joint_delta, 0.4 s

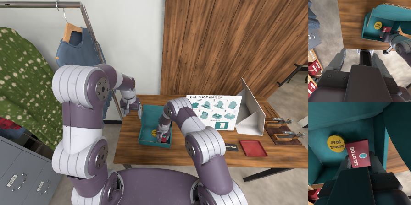R joints -23 56 28 80 0 17 27, 433 -30 51, 0 0 -100, -7 -100 0, 57. L joints -5 18 10 107 0 48 0, 421 159 340, -5 1 -100, -9 -100 0, 80. Torso joints 829. Base. Camera 22 6 903, 67 5 -74, 7 -100 0

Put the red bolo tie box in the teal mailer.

R499553503462492476508515 L500501500500500500500500 B500500500
